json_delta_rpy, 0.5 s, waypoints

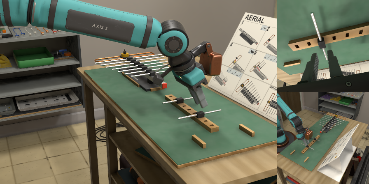R 750 -221 77, 44 -2 -90, 5 100 0, 21. Base. Camera 145 -1099 502, 39 85 -35, 91 -42 -3

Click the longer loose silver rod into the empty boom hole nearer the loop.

{"arm": {"position": {"x": 0.0, "y": 2.7, "z": -33.6}, "rotation": {"roll": 0.1, "pitch": 0.1, "yaw": 0.0}}, "base": {"forward": 0.1, "left": 0.1, "turn_left": 0.0}}
